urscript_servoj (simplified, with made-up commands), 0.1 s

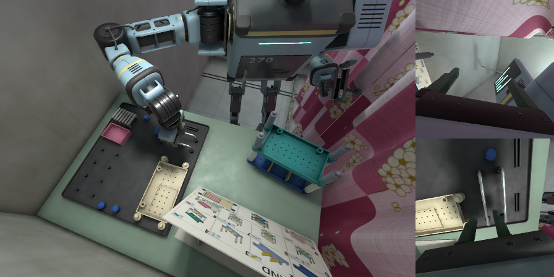R joints 128 74 -105 119 -88 88 -31, 411 -376 95, -1 -2 -100, -97 25 1, 36. L joints -24 4 3 143 -12 51 105, 252 223 224, 55 -24 80, -81 9 58, 110. Torso joints 429. Base. Camera 741 -231 741, -46 -4 -89, -2 100 -3
right: servoj([2.2319, 1.2961, -1.8407, 2.0833, -1.5405, 1.5286, -0.5432])
right: rq_move(172)
left: servoj([-0.4183, 0.0709, 0.0551, 2.5011, -0.2027, 0.8976, 1.8245])
left: rq_move(0)
set_torso([0.429])
set_base([0.000, 0.000, 0.0000])

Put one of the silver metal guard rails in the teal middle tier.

right: servoj([2.2069, 1.3300, -1.8458, 2.0581, -1.5534, 1.4971, -0.5444])
